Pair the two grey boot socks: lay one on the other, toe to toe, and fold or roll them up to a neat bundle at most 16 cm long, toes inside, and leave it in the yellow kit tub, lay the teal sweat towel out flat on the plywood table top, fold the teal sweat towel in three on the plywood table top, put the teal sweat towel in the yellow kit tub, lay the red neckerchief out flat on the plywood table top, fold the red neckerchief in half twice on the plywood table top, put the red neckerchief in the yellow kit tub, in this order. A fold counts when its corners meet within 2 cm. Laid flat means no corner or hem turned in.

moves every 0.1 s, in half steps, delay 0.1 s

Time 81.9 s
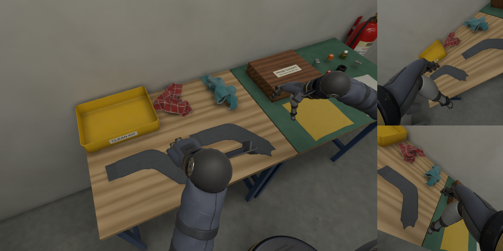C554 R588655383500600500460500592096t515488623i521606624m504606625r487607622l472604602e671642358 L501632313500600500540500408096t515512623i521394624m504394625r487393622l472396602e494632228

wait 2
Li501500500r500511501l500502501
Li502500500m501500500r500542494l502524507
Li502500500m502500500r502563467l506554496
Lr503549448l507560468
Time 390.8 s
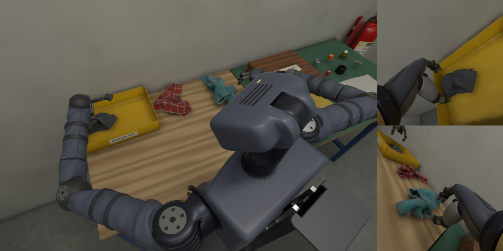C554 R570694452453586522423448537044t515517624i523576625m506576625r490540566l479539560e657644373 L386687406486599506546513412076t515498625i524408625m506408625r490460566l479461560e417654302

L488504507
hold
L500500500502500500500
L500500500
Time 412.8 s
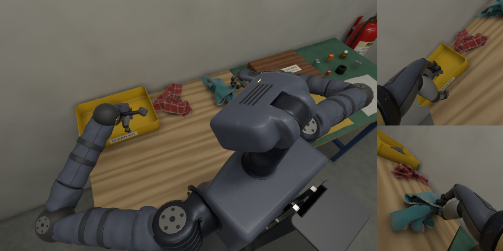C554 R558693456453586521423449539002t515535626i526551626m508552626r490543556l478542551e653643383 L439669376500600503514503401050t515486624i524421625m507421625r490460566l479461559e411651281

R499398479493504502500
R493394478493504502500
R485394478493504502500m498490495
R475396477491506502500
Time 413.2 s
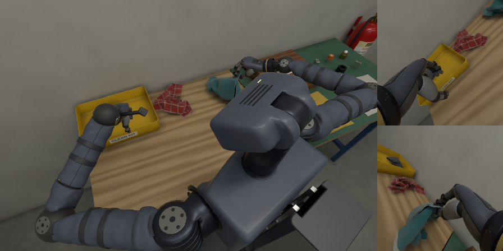C554 R557671451453586518425450544002t515535626i526551626m507552626r490543556l478542551e655637379 L439669376500600503514503401050t515486624i524421625m507421625r490460566l479461559e411651281

R469398476491506502500
R467398475491504502500
R469398476491504504500
R469398476491504504500
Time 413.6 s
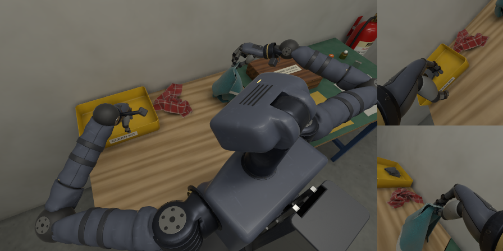C554 R550649445453587515427452550002t515535626i525551626m507552627r490543556l478542551e654634381 L439669376500600503514503401050t515486624i524421625m507421625r490460566l479461559e411651281

R468400473491504502500
R467400475491506502500
R467400475491506502500i496489496
R462406472491504502500 L496502491502500500500
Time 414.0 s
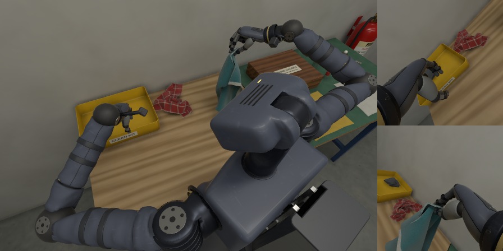C554 R543628440452587511430455555002t515535626i526550626m507552627r490543556l478542551e648634391 L439669376500600504514504401050t515486624i524421625m507421625r490460566l479461559e411651281

R455418466491504502500 L490506481504498501500
R441436456493506502500 L480512464510498502500e497498437
R428450449491506502500 L472516447514496503500
R417462444491506502500e419476566 L467520434516496502500
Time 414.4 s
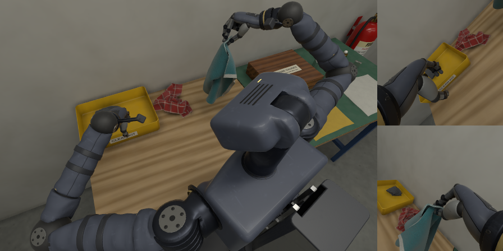C554 R532614431452587507433458561001t514534626i525549625m507553627r490543556l478542551e634632406 L436671369498600510516510402050t515486624i524421625m507421625r490460566l479461559e411651269

R414466441491506504500e415468559 L464522431516496502500
R416468441491506504500e408464553 L464522431516496502500
R416470441491504502500e401460547 L466522431518496502500
R415470443491504502500e399456538 L466522431518496502500
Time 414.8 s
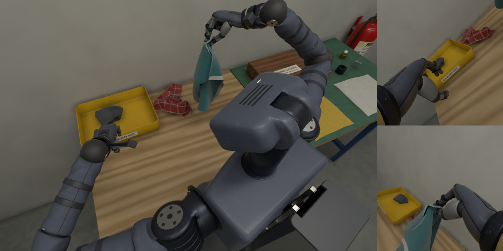C554 R513607419450587504436461566001t514534626i525549625m507553627r490543556l478542551e615625418 L428676355495597522518523404050t515486624i524421625m507421625r490460566l479461559e416647243

R415470443491506502500e398450528 L464522431516496502500
R419470444491506502500e402450519 L465522433516496502500
R426472448493506502500e411452508 L470520439516496504500
R446478461495504503500t503522493 L479514453512498503500
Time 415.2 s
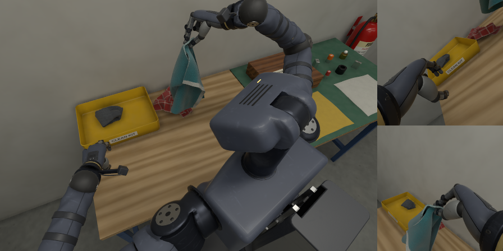C554 R496600407450586500439464571001t514534626i525548625m507553627r490543556l478542551e594614422 L421680341492594533521534408050t515486624i524421625m507421625r490460566l479461559e427633223

R465486475496502501500 L485508471508498500500
R484494490m498489495 L493504488
R494498499500500502500 L499502498500500500500
hold
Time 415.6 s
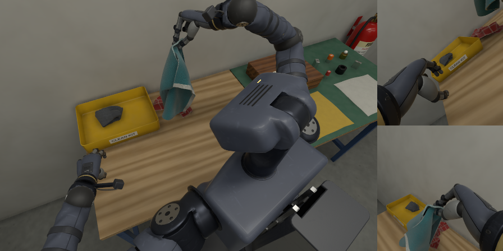C554 R491598403449586499440465572001t513534626i525548625m506552627r490543556l478542551e588611422 L419682337492593537521538410050t515486624i524421625m507421625r490460566l479461559e431629219

hold
hold
hold
R500492500e500490500 L500492500e500492500
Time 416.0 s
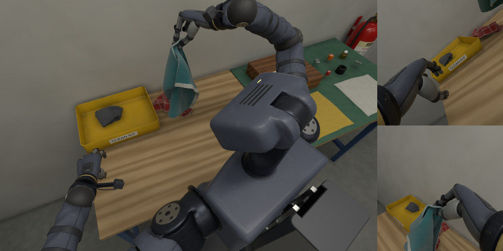C554 R491598403449586499440465572001t513534626i525548625m506552627r490543556l478542551e588611422 L419682337492593536521537410050t515486624i524421625m507421625r490460566l479461559e430629219

R502478500e500476500 L500476500e500478500
R502462499e500460500 L500460498e500460500
R502450499e499452498 L500450498e500452500
R500442498e495448497 L500442500e502452499
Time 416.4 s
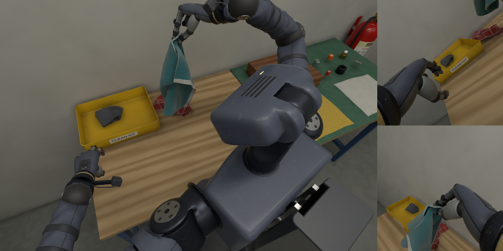C554 R491591403449586499440465572001t513534626i525548625m506552627r490543556l478542551e588604422 L419674337492593537521538410050t515486624i524421625m507421625r490460566l479461559e431622219

R500450500e496454499 L500452500e500458498
R500454500e498456500 L500458500e500458500
R500458500e500456500 L500460500e500458500
R500460500e500458500 L500460500e500456500
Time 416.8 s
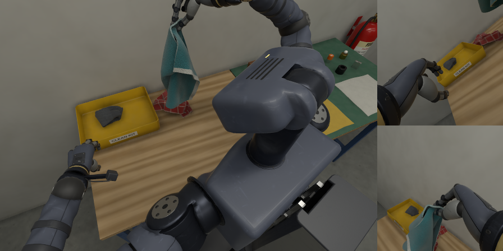C554 R491581403449586499440465572001t513534626i525548625m506552627r490543556l478542551e587594421 L419664337492593536521537410050t515486624i524421625m507421625r490460566l479461559e431612219

R500470500e504464501 L500468500e498460501
R500484500e504478501 L500484498e498476501
hold
hold
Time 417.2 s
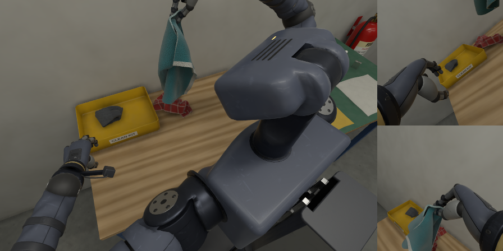C554 R491577403449586499440465572001t513534626i525548625m506552627r490543556l478542551e588589422 L419660337492593536521537410050t515486624i524421625m507421625r490460566l479461559e431607219

hold
hold
hold
hold
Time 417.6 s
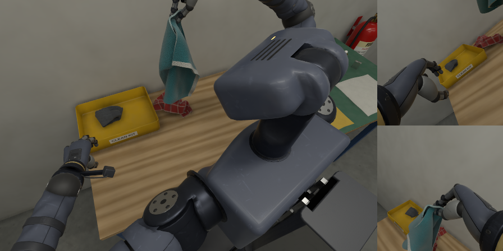C554 R491577403449586499440465572001t513534626i525548625m506552627r490543556l478542551e588589422 L419660337492593536521537410050t515486624i524421625m507421625r490460566l479461559e431607219

hold
hold
hold
hold
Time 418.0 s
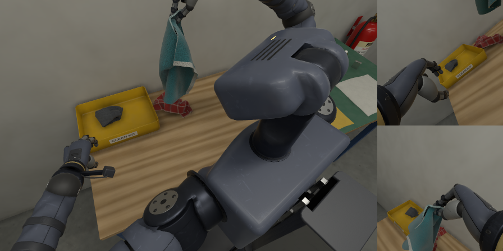C554 R491577403449586499440465572001t513534626i525548625m506552627r490543556l478542551e588589422 L419660337492593536521537410050t515486624i524421625m507421625r490460566l479461559e431607219

hold
hold
B497500498
B487500490
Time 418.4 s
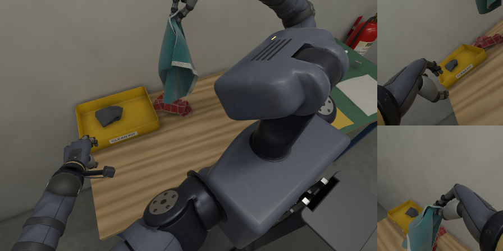C554 R491577403449586499440465572001t513534626i525548625m506552627r490543556l478542551e588589421 L419660337492593536521537410050t515486624i524421625m507421625r490460566l479461559e431607219

L502498499 B473501477
R510494492 L507496496 B459501465
R517492490 L512492495 B448502457
B442502453
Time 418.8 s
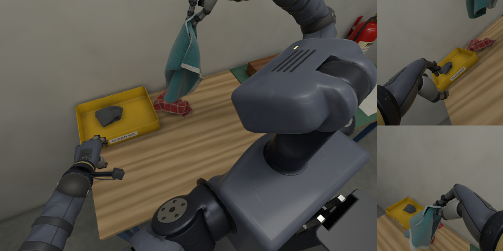C554 R510577395449586504447465577001t513534626i525548625m506552627r490543556l478542551e609589404 L432660336495593537513537408050t515486624i524421625m507421625r490460566l479461559e433607217

B441503451
B445502455
B453502462
B465501473
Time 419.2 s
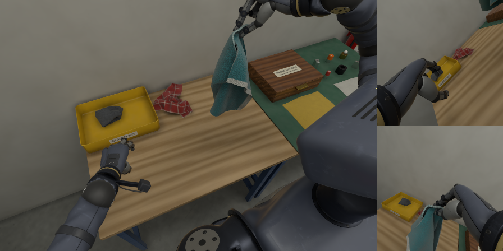C554 R538576379450586511458465584001t513534626i525548625m506552627r490543556l478542551e636589376 L453659331500593538500538407050t515486624i524421625m507421625r490460566l479461559e437607214

R495502505 B479501484
L495504505
R491504510
L495504505
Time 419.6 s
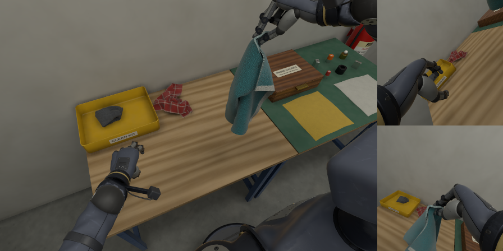C554 R543576375450586512461465585000t513534626i525548625m506551627r490543556l478542551e642589369 L457659330501593537497538407050t515486624i524421625m507421625r490460566l479461559e438607213

hold
R506496493500500500500
R506496493
hold
